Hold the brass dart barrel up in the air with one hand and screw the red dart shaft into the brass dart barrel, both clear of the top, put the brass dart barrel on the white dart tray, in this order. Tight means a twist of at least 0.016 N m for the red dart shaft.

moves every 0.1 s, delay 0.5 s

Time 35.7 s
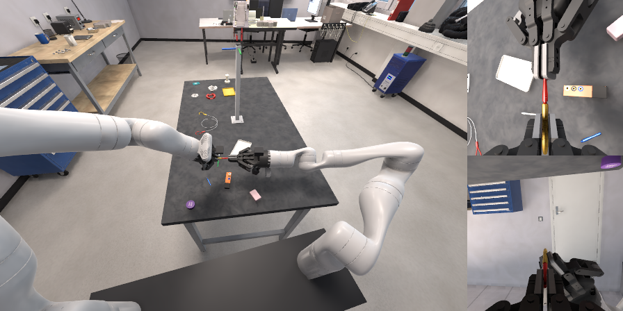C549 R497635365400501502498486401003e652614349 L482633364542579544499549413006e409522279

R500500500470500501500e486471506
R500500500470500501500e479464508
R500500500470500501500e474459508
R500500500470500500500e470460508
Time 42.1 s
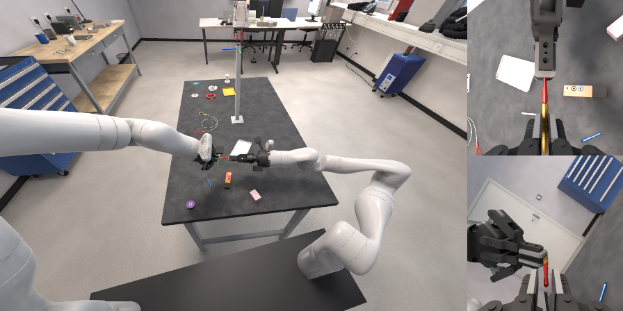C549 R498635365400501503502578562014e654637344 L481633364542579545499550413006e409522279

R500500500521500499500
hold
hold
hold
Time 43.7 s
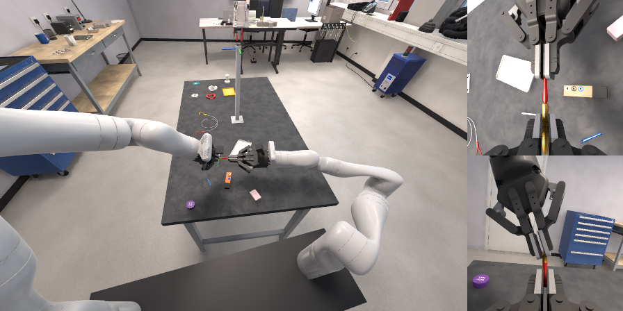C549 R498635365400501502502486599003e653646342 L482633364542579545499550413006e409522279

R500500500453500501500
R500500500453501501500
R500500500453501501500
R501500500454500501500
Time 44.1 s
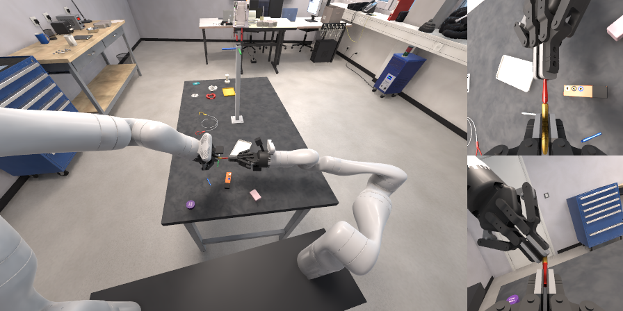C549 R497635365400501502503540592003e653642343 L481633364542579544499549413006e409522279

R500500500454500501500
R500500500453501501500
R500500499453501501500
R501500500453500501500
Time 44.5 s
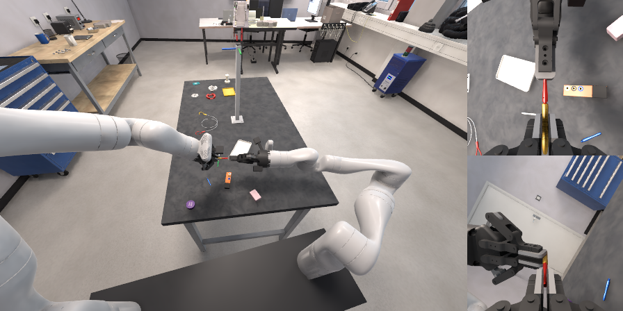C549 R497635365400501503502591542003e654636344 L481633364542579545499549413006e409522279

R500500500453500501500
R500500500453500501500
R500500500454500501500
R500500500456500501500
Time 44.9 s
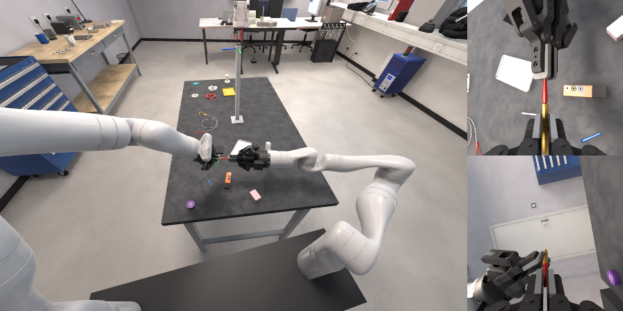C549 R497635365400501503499592461003e654629346 L482633364542579544499549413006e409522279

R500500500457500501500e498485503
R500500500459500501500e498485502
R500500500458500501500e496480504
R500500500461501501500e495478504
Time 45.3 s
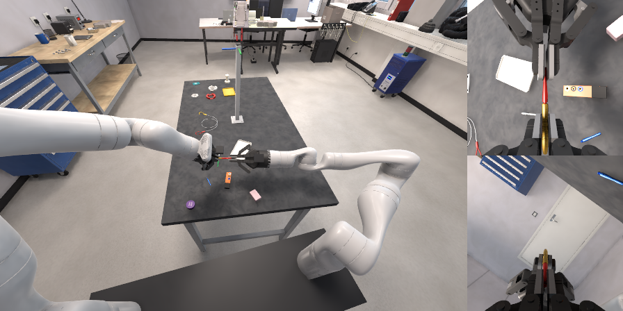C549 R497635365400501502498550414003e654623347 L482633364542579544499549413006e409522279

R501500500464500501500e494477504
R501500500465500501500e493477504 L500500500501500500500
R500500500466500501500e490472506
R500500500468500501500e489473505
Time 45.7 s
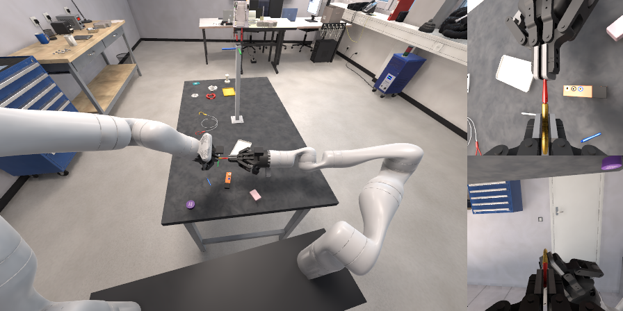C549 R497636365400501502498487401003e652616348 L481633364542579544499549413006e409522279

R500500500470500501500
R500500500470500500500e486471506
R500500499470500500500e478462508
R500500500470500501500e472458509
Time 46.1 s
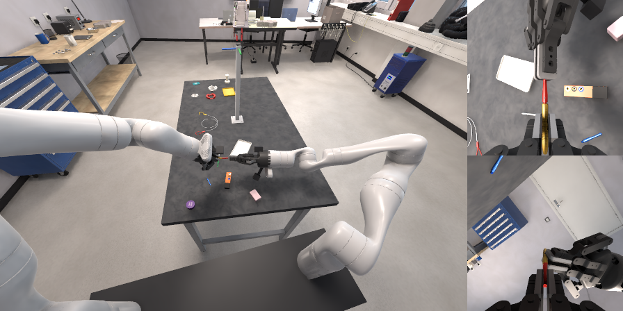C549 R497635365400501502498435424003e650607350 L482633364541579545499550413006e410522279

R500500500470500501500e469461509
R500500500471500501500e468465508
R500500500472500501500e469470507
R500500500473500501500e470474506
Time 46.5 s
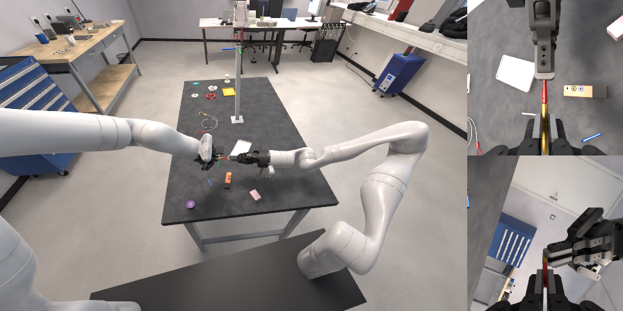C549 R497635365400501502498405468003e642590353 L482633364541579545499550413006e410522278

R500500500473500500500e469476506
R500501500473500500500e469479505
R500501500474501501500e470483505
R500500500474501501500e470485505
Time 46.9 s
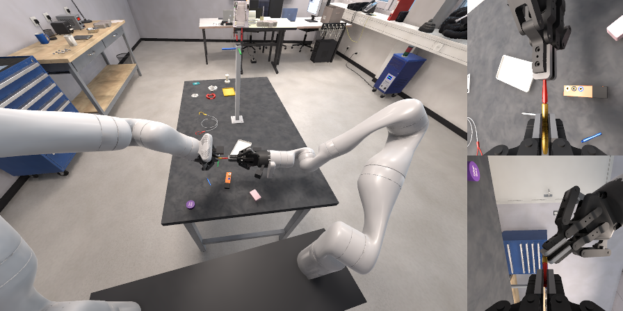C549 R498635365400501502500400508003e631578356 L482633364541579545499550413006e410522278

R500500500474500501500e470486504
R500500500475500501500e471488504
R500500500476500501500e472490504
R500500500476500501500e475492503
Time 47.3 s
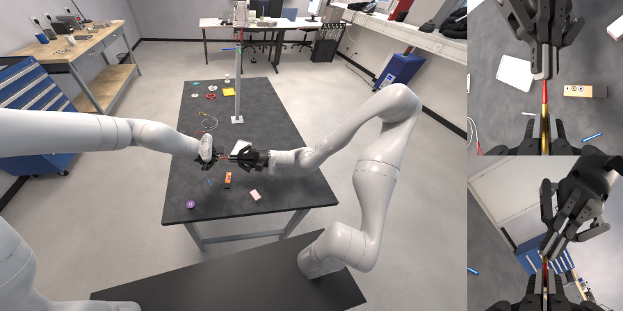C549 R497635365400501502500413548003e618567358 L482633364541579545499550413006e410522278

R500500500476500500510e485495501
R500500500483500500508e495498500
R500501500493501500500
hold
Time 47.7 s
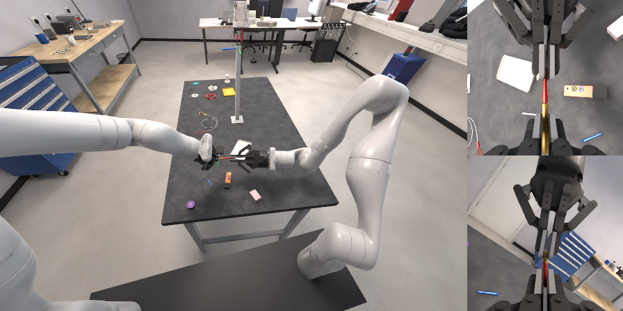C549 R497635365400501502501438579003e604561360 L482633364541579545499550413006e410522278

hold
hold
hold
R500500500508499500500
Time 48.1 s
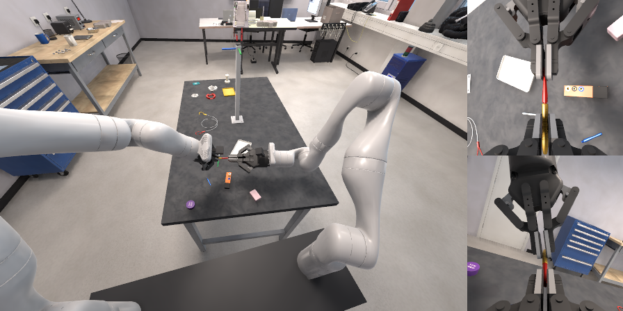C549 R497635365400501502502464593003e597558361 L482633364542579545499550413006e409522278

R500500500519499500500e513504499
R500500500524500499500e525508497
R500500500525500499500e529509496
R500499499526500499500e530512496
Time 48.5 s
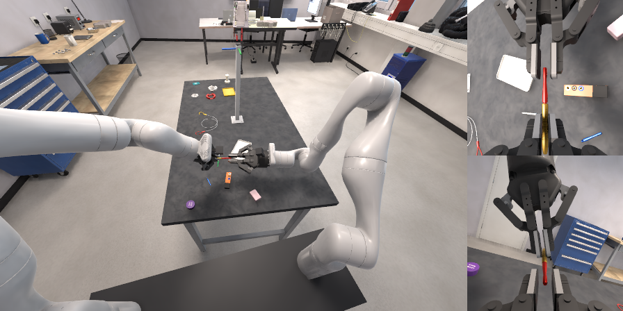C549 R498635365400501503502464593014e597559361 L481633364541579545499550413006e409522278

R501500500526500499500e532514495
R501500500526499499500e532516495
R501500501527499499500e531517494
R501500500527500499500e531519494
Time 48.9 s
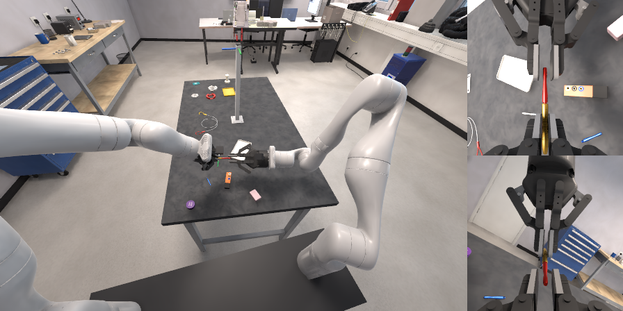C549 R497635365400501503501439580014e603561361 L481633364542579545499550413006e410522278

R501500500527500499500e532523493
R501499500528500499500e532526493
R501499500528500499500e531528492
R500500500529499499500e531533491
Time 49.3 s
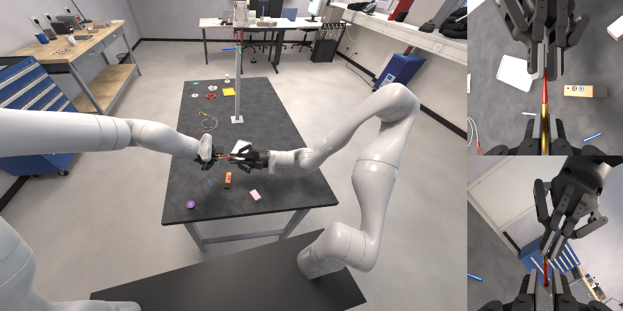C549 R497636365400501502500410544014e620569358 L482633364542579545499550413006e410522278

R500500500531499499500e531539491
R501500501531500499500e530542489
R501500500530500499500e522535491
R501500500530500499500e513523494
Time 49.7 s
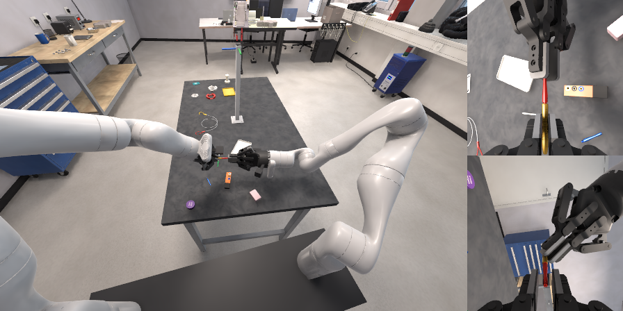C549 R497635365400500503500400502014e634581356 L482633364542579545499550413006e409522278

R500500500530500499500e509517495
R500500499531500499500e508517496
R500500499533500498500e507518496
R500500500534500498500e507519495
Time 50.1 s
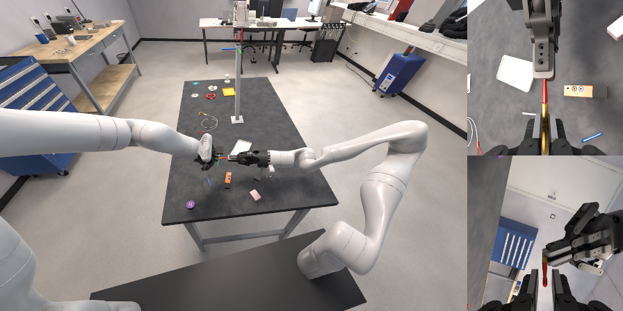C549 R497635365400500502499408461014e644595353 L482633364542579545499550413006e410522278

R500500500534500499500e506520496
R500500500537500499500e505520496
R500500500539500499500e505519496
R500500500540499499500e504519496
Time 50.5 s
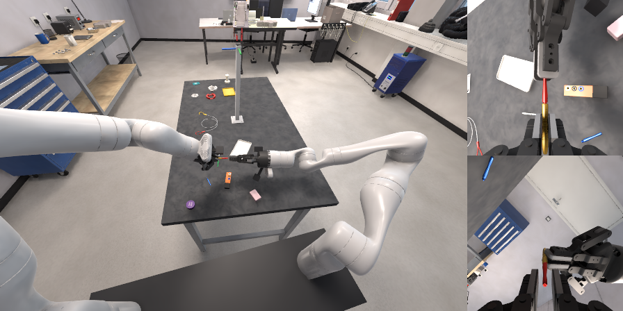C549 R497635365400500502498437422014e649605350 L482633364542579545499550413006e410522278

R501500501542500498500
R500500500543500498500
R500500499543499499500
R500500500544500499500
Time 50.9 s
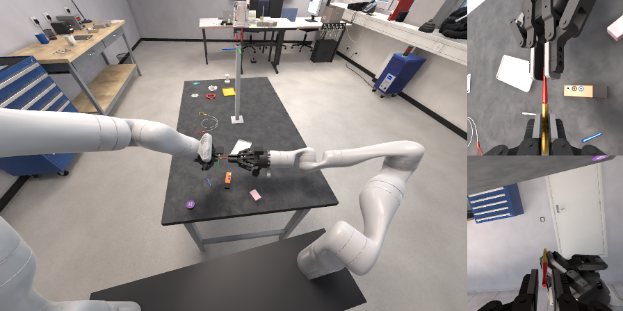C549 R497635365400500503497496400014e652616348 L482633364542579545499550413006e410522278

R500500500546500499500
R499500499546500498500
R500500501546500498500
R501500499547499499500
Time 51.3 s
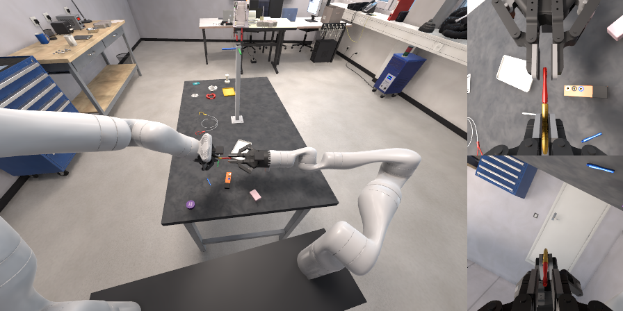C549 R497635365400501502499559419014e653623347 L481633364542579545499550413006e410522278

R501500500547500499500
R500500500546500499500
R499500500546499499500
R500500501547500498500
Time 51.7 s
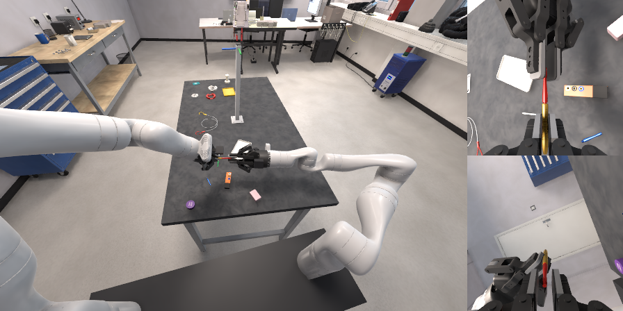C549 R497635365400501502501598479014e654629346 L482633364542579545499550413006e410522278

R500500499546500498500
R500499499546499499500
R500500500546499499500
R500501500546500499500
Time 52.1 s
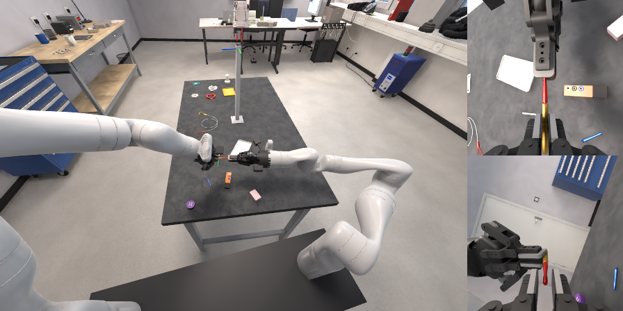C549 R498635365400501502501591542014e654634344 L482633364542579545499550413006e410522278

R500500500545500499500
R500500500531500499500
hold
hold
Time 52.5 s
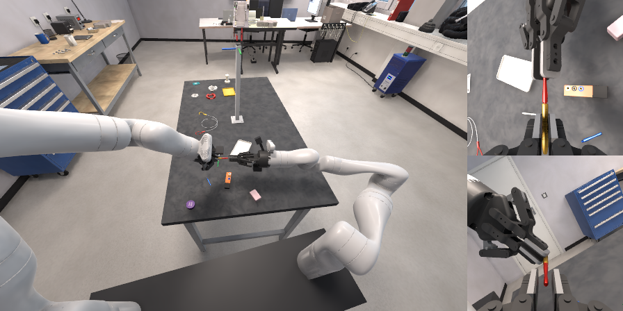C549 R498635365400501502502531595014e653642343 L482633364542579545499550413006e410522278

hold
R500500500500500500486
hold
hold
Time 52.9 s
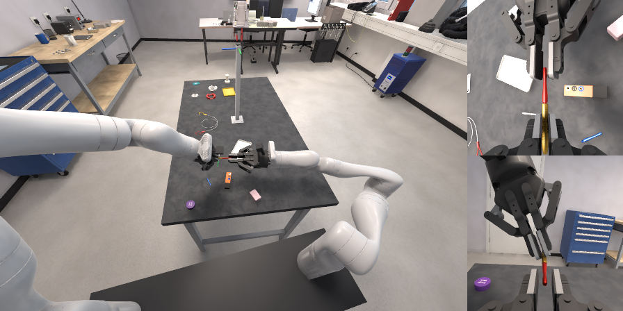C549 R498635365400500503503486599014e652647342 L482633364542579545499550413006e410522278

hold
hold
hold
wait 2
R500500500494500500500
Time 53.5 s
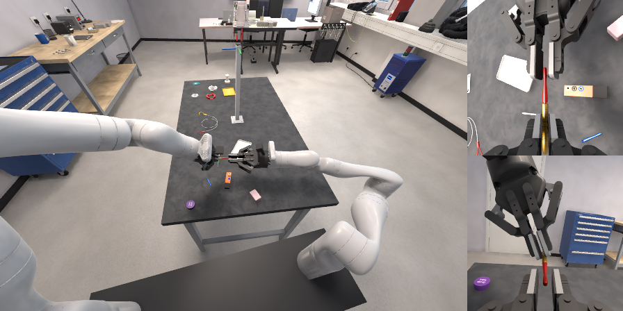C549 R498635365400500503503486599012e653647342 L482633364542579545499550413006e410522278

R500500500477500500500
R500500500461500501500
R500500500455500501500
R500500500454500501500
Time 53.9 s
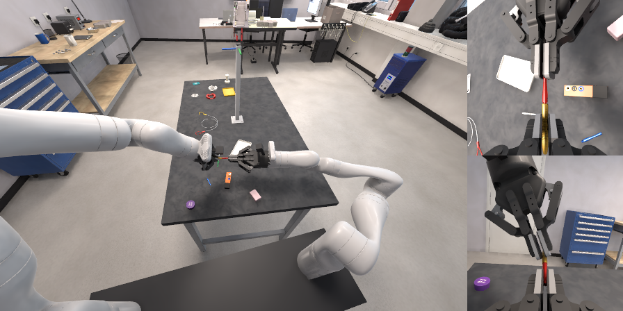C549 R498635365400500503503486599003e652647342 L482633364542579545499550413006e410522278

R500500500453501501500
R500500500453501501500
R500500500453500501500
R500500500454500501500
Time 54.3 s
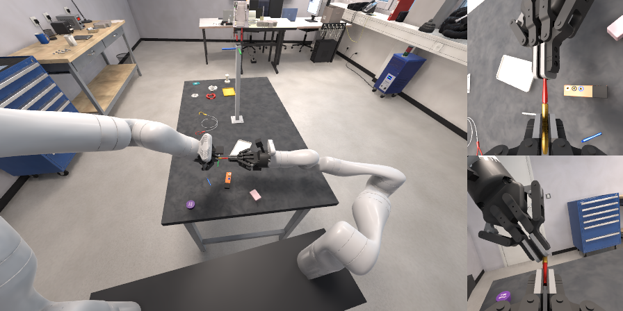C549 R498635365400500502502536593003e653642343 L482633364542579545499550413006e410522278

R500500499454500501500
R500500500454500501500
R500500500453500501500
R500500500453500501500
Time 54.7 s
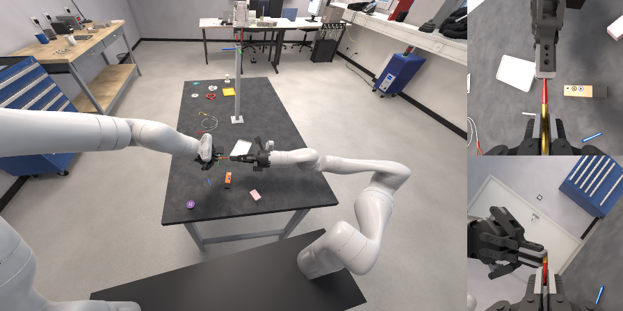C549 R498635365400500502502585552003e654637344 L482633364541579545499550413006e410522278

R500500500454500501500
R500500500454500501500
R500500500453500501500
R500500500454500501500
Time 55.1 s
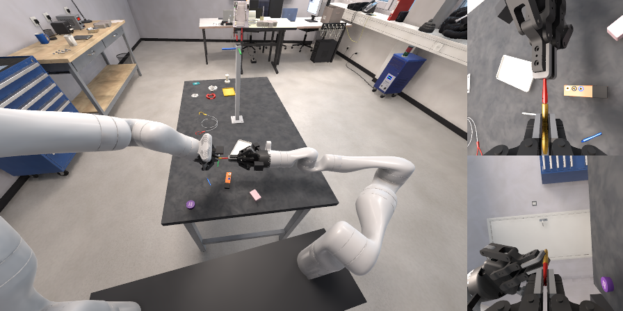C549 R498635365400500502500598482003e654631345 L482633364541579545499550413006e410522278

R500500500457500501500
R500500500458500501500
R500500500459500501500
R500500500461500501500e496481503
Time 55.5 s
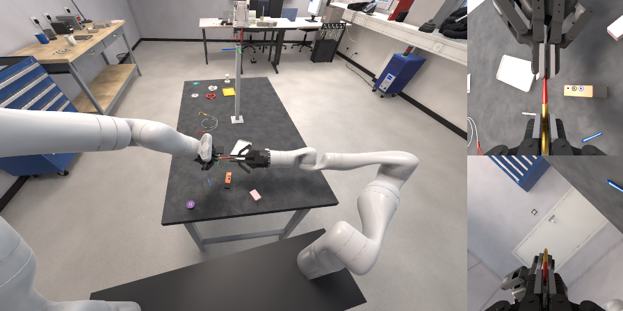C549 R498635365400500502498553415003e653623347 L482633364541579545499550413006e410522278

R500500500462500500500e495481503
R500500500463500500500e494478504
R500500499464500501500e491473506
R500500500467500501500e489472506
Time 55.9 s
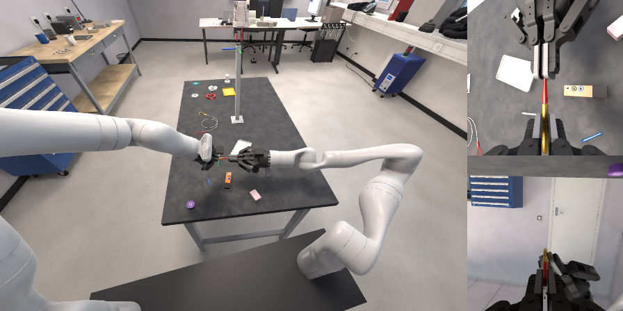C549 R497635365400500502498489401003e652614348 L482633364541579545499550413006e410522278

R500500500469500501500e489475505
R500500500470500501500e486472506
R500500500470500500500e480464508
R500500500471500500500e474459509
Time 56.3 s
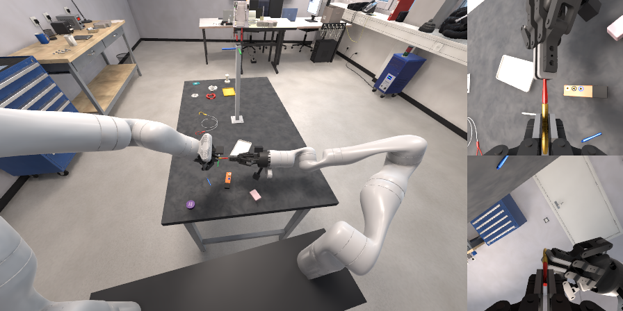C549 R498635365400501502498436423003e649605350 L482633364541579545499550413006e410522278

R499500500471500501500e470460509
R500500500471500501500e469464509
R500500500472500501500e469468507
R499501500473500500500e469472507
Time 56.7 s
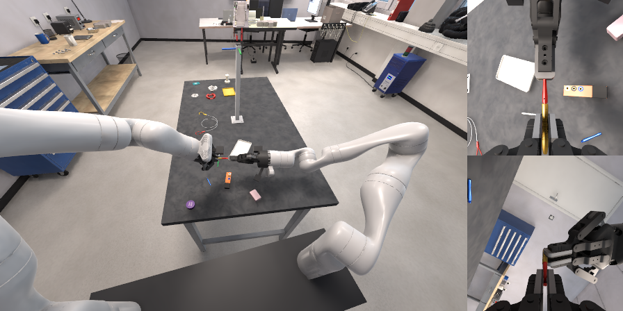C549 R498635365400501502498408461003e643592353 L482633364541579545499550413006e410522278

R499501500473500500500e469476506
R500500500473500501500e469479506
R500500500473501501500e468481506
R500500500474500501500e469483505
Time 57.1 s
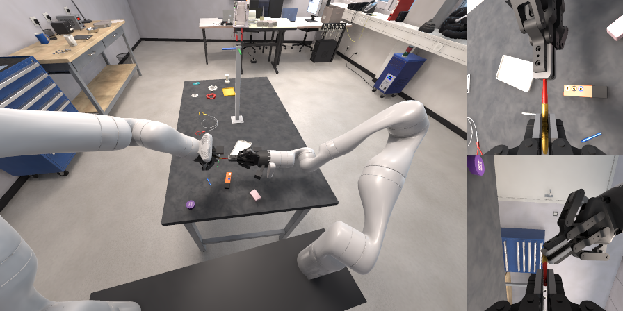C549 R498635365400501502499400500003e633579356 L482633364541579545499550413006e410522278

R500500500474500501500e470486505
R500500500474500501500e470487504
R500500500474501501500e470489504
R500500500475500501500e474491503
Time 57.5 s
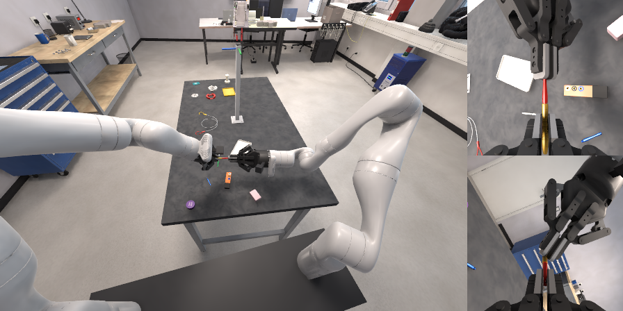C549 R498635365400501502500409541003e619568358 L482633364541579545499550413006e410522278

R500501500475500501500e485496502
R500500500478500500510e495498500
R500500500487500500508
hold
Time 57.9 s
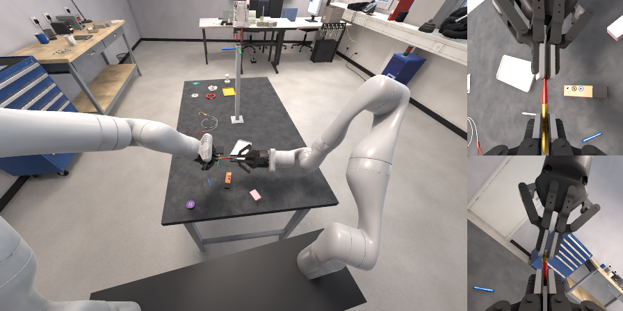C549 R498635365400501502502437578003e602560361 L482632364541579545499550413006e410522278

hold
hold
hold
R500500499502500500500
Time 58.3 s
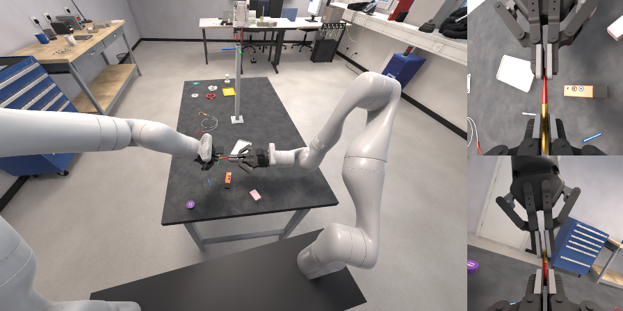C549 R497635365400501502501463593003e597559361 L482633364542579545499550413006e409522278

R500500500512500500500e514505499
R500500500522500499500e528509497
R501501500526500499500e532511496
R500500499526500499500e531513496
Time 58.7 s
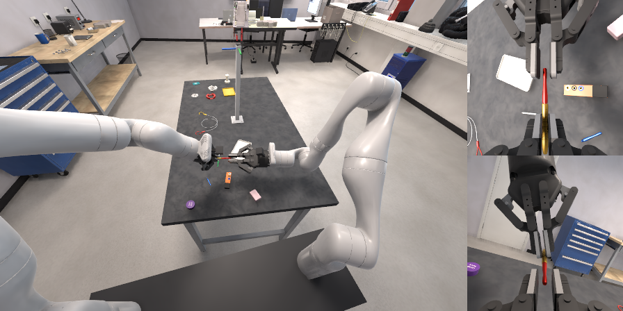C549 R498635365400501502502464593014e598559361 L481633364541579545499550413006e409522278

R501500501526500499500e532515495
R501499500527499499500e532517494
R501500500527500499500e532519494
R500500500527500499500e532522494
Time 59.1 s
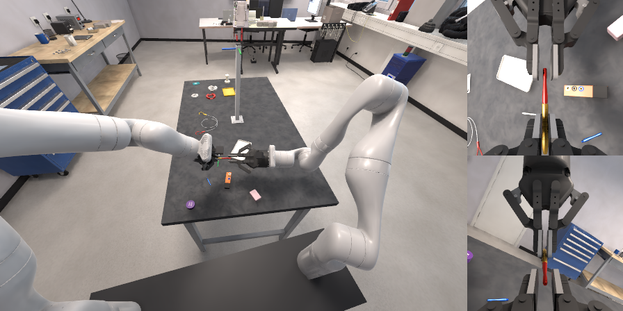C549 R497635365400501502501439580014e607562360 L481633364542579545499550413006e410522278

R501500500528500499500e532524493
R501500501528500499500e532527492
R501500500528499499500e532531492
R501500500529499499500e531535491
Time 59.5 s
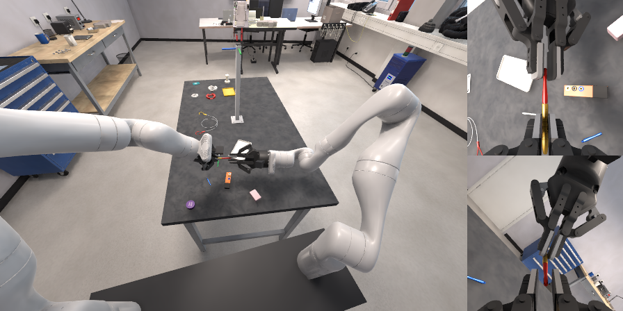C549 R497635365400501503501413549014e621570358 L481633364542579545499550413006e409522278

R501500500530500499500e531540490
R500500500530500499500e527541490
R500500500530500498500e518531492
R500500501530500498500
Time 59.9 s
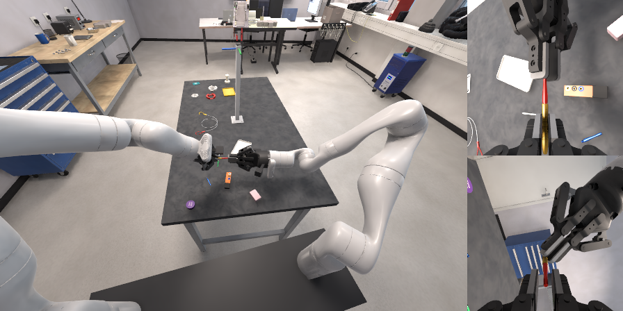C549 R497635365400500502500401513014e632579356 L482633364542579545499550413006e409522278

R501500500530500499500
R500500500531500499500
R500500499533499499500
R500500499534499499500e507520496
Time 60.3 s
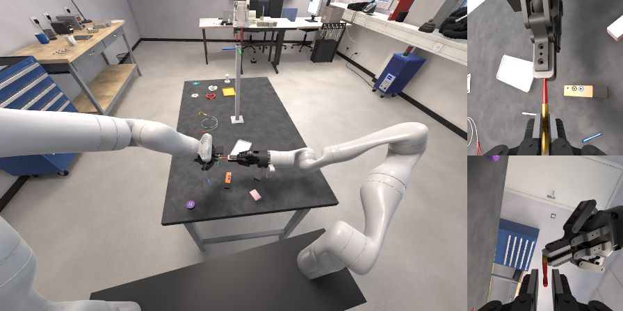C549 R497635365400500502499406466014e645597352 L481633364542579545499550413006e409522278

R501500501535500499500
R500500500537500499500
R500500500539500499500
R500500500541500499500
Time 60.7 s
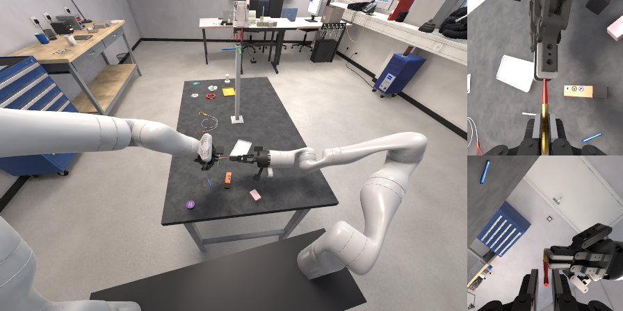C549 R497635365400501502498438422014e650607350 L481633364542579545499550413006e410522278

R500500500543500498500
R500500500544500498500
R500499499545500499500
R500500500546500499500
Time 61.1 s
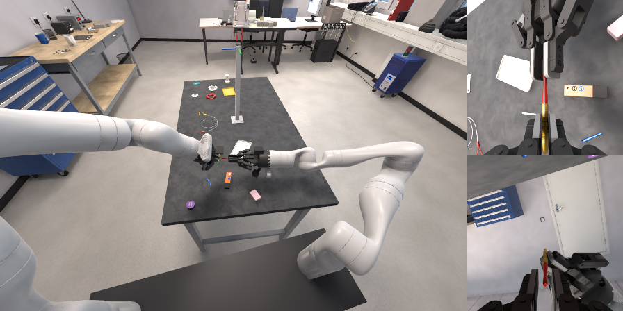C549 R497635365400500502498483401014e652614348 L482633364542579545499550413006e410522278

R500500500547499498500
R500500500547500498500
R500500500547500499500
R500500499548499499500
